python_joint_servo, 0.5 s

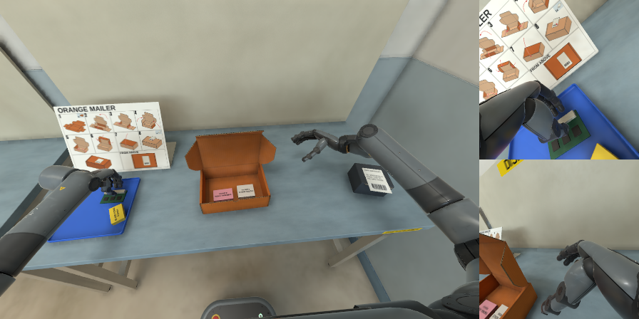R joints 17 60 -15 90 114 -47 0, 613 -281 1017, -3 79 -61, 99 12 12, 83, tips 17 -3 124, 28 96 125, 6 97 125, -17 96 121. L joints 6 57 -14 91 49 -51 13, 566 472 885, -5 0 -100, -100 -1 5, 23, tips 17 -27 124, 25 -66 125, 6 -67 125, -14 -67 121. Torso joints 741. Base. Camera 129 -6 1496, 68 -5 -73, -7 -100 0
right.servo_j([0.304, 1.052, -0.260, 1.562, 1.985, -0.820, 0.005])
right.gripper.move(0.083)
right.move_thumb(0.017, -0.003, 0.124)
right.move_index(0.028, 0.096, 0.125)
right.move_middle(0.006, 0.097, 0.125)
right.move_ring(-0.017, 0.096, 0.121)
left.servo_j([0.099, 0.994, -0.236, 1.585, 0.863, -0.892, 0.234])
left.gripper.move(0.023)
left.move_thumb(0.017, -0.027, 0.124)
left.move_index(0.025, -0.066, 0.125)
left.move_middle(0.006, -0.067, 0.125)
left.move_ring(-0.014, -0.067, 0.121)
torso.move(0.741)
base.move(0.000, 0.000, 0.000)

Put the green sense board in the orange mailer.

right.servo_j([0.309, 1.051, -0.264, 1.560, 1.981, -0.820, 0.008])
right.move_ring(-0.017, 0.097, 0.121)
left.servo_j([0.109, 0.970, -0.256, 1.545, 0.851, -0.864, 0.219])
left.move_index(0.025, -0.065, 0.124)
left.move_ring(-0.015, -0.067, 0.121)
